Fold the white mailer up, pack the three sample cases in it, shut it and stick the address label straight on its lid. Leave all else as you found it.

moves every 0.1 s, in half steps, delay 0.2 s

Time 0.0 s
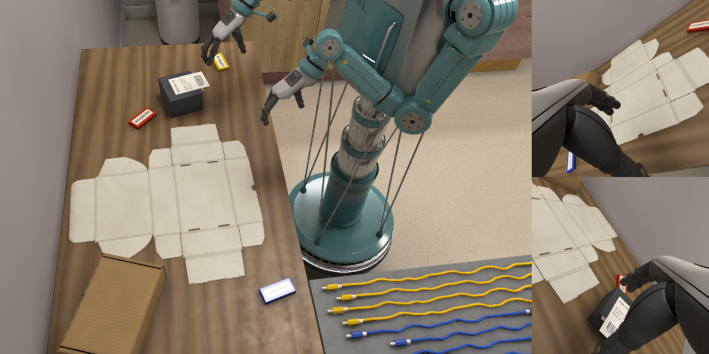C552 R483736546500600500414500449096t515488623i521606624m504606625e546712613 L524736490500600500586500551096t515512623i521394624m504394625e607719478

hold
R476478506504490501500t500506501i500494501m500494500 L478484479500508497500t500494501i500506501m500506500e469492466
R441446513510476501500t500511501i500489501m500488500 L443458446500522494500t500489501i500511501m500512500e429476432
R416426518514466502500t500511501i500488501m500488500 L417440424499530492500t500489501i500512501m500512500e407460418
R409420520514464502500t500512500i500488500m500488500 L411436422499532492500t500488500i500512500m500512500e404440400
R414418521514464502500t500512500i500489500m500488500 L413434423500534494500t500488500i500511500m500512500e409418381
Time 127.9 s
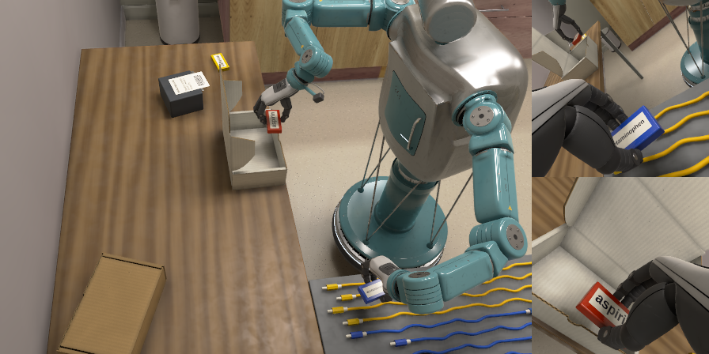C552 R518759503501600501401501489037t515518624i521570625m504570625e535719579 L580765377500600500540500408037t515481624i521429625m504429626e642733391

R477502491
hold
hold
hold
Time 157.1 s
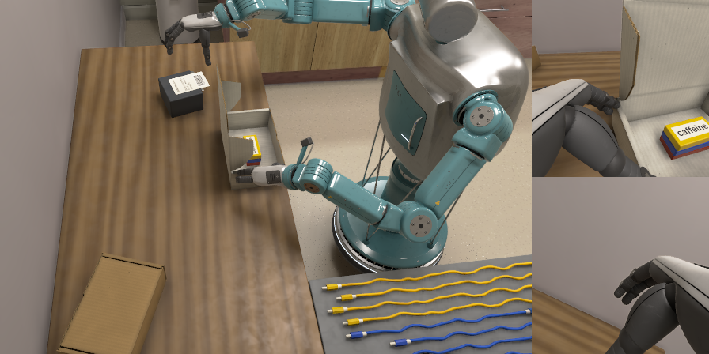C552 R454716518458587473410456500092t511472615i521579625m504580626e536720586 L511770465487573567597497522096t520513622i521394624m504393625e607760420

R528506390500498497500
R517506430500498497500
R502504476
R497504497
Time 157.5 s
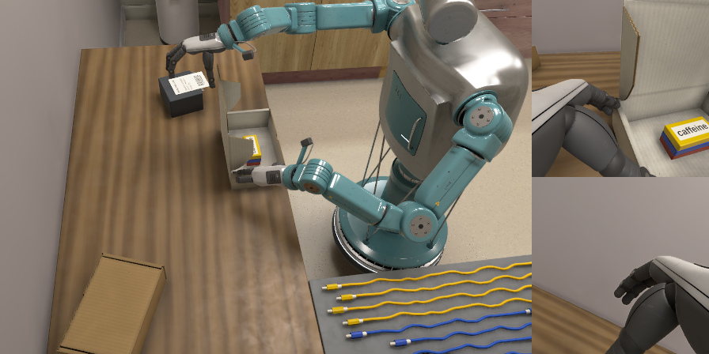C552 R460716494460588472409458498092t511472615i521579625m504580626e536715566 L511770465487573567597497522096t520513622i521394624m504393625e607760420

hold
R497504500
R529504506
R568504513
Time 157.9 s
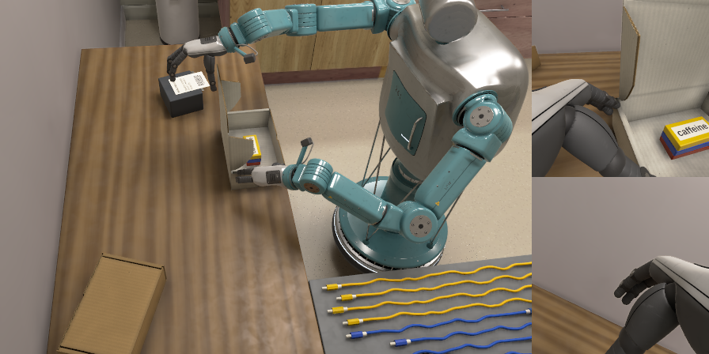C552 R460716494460588473409458499092t511472615i521579625m504580626e536715564 L511770465487573567597497522096t520513622i521394624m504393625e607760420

R588512517501500496500e495524549 Li498510502
R592522518501498493500t500497498
R591532517502498491500t500496497
R585540514502498491500
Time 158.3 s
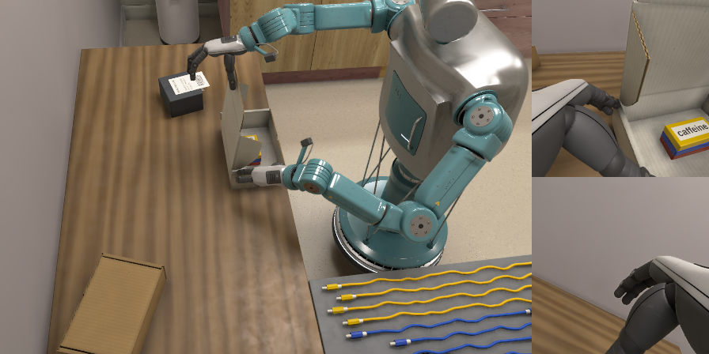C552 R475717496461588472409459499092t511472615i521579625m504580626e535719571 L511770465487573567597497522096t520513622i521394624m504393625e607760420

R559530508t499496497 Li499502501
R523514504t497498498 Li501493499
Rt491500498 Li502492498
Rt490502499 Li502494498
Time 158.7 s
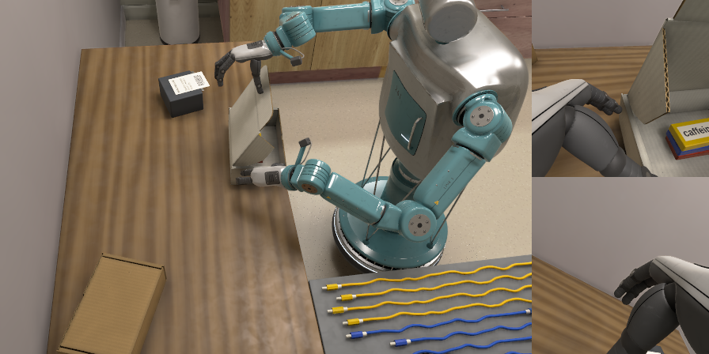C552 R491722499465589472407462497095t511469613i521579625m504580626e536725577 L511771465490573568598493521096t521513622i519402626m504393625e607759420

Rt491503500
R496502499500502500500t496502501
R481490507502510501500t502501501
R463476516500520503500t506500502
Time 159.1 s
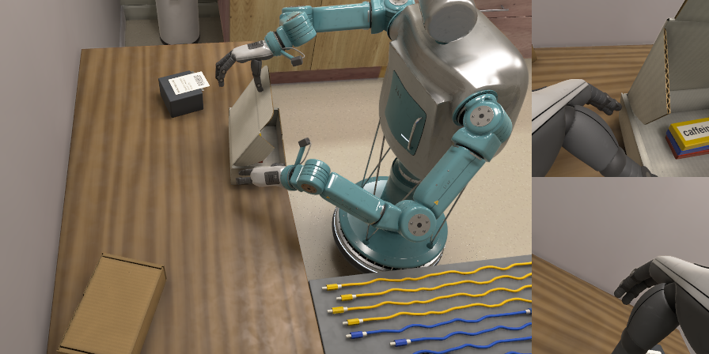C552 R490723499465590473407463498092t501473614i521579625m504580626e536725577 L511771465491573568598493521096t522513622i521399626m504393625e606759420

R449472514500516503500t508500501
R444480505t510499501e498474490
R459490499500502500500t509496499
Rt504496498
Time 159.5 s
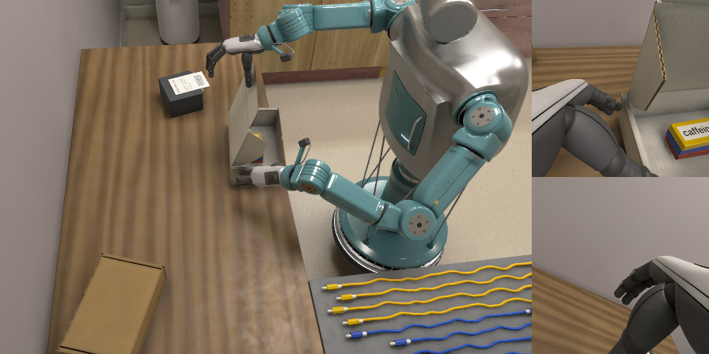C552 R481717502461589477408462507090t509475617i521579625m504580626e535720574 L511771465491573568598493521096t522512622i521399626m504393625e606759420

Rt499496498
Rt496496497 Lt481493500
Rt495496497
Rt497495496 L502516501
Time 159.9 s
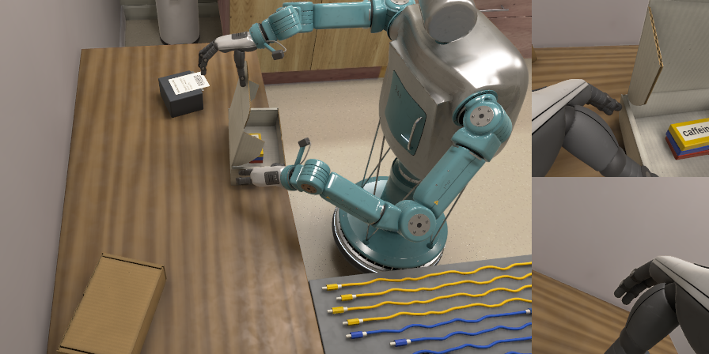C552 R479717502461589477408462507091t512473616i521579625m504580626e535719574 L511771465491573568598493521096t522512622i521399626m504393625e606759420

Rt498497497 L501502498
Rt500497498 L501488496
Rt502499500 L501478493
L501482496
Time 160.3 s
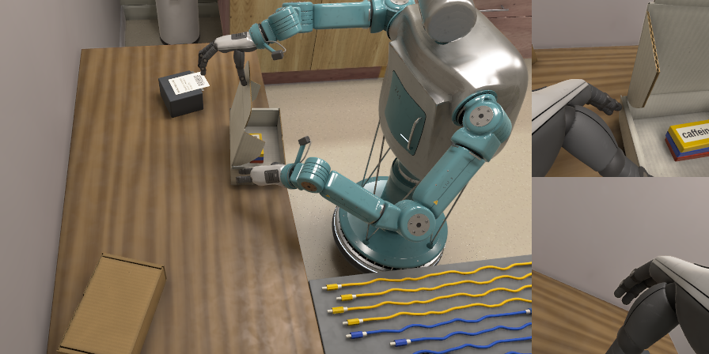C552 R479717502461589477408462508096t509469613i521579625m504580626e535719574 L511770465491574567598493521096t515511623i521399626m504393625e606759420

Rt501500501 Lt499499500
Lt509505501
Rt499498499 Lt511506501
hold
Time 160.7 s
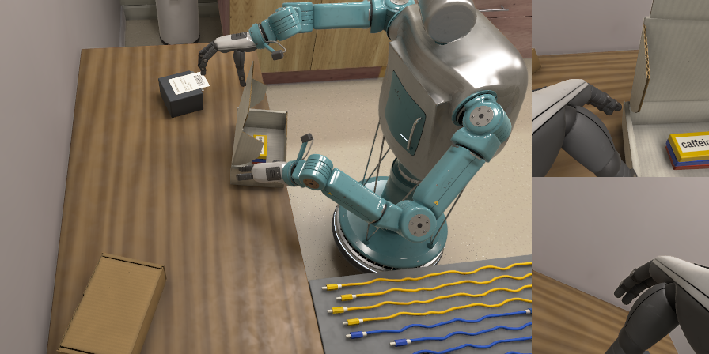C552 R479717502461589477408462507091t511473616i521579625m504580626e535719574 L511767464489574566598496521095t504506622i521399626m504393625e606758419

L498502499500504500500t505502500
L493504505500520500500
L488508508500534500500
L488516508500530500500
